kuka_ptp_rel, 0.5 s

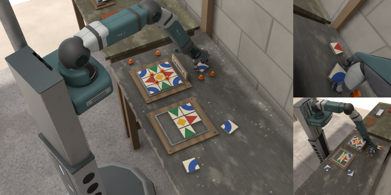R joints 4 82 70 -10 -9, 715 -35 15, 1 -10 -100, 100 6 1, 33, tips 15 14 124, 15 80 125, 6 44 70. Torso joints 846. Base. Camera -341 -928 1340, 40 53 -75, 74 -67 -7

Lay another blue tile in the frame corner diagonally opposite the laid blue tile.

PTP_REL {A1 -1.56, A2 -0.10, A3 3.88, A4 -9.24, A5 -24.92}
GRIP(18.0)
SET_middle({middle_x 0.0, middle_y 0.1, middle_z -3.3})
